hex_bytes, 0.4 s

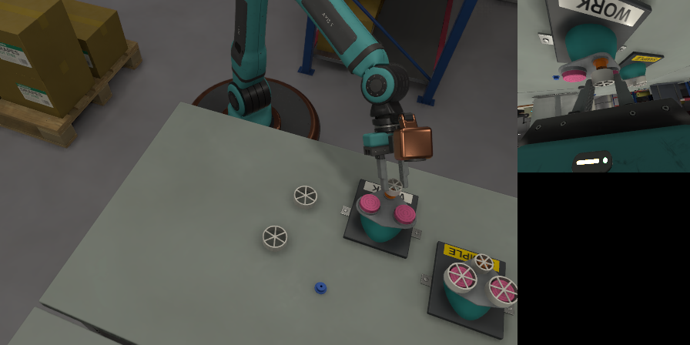R 312 773 541, 14 69 -71, 98 0 19, 36. Camera 884, 0 80 59, 100 0 0

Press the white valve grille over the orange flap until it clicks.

80D7F47FA800800800C37
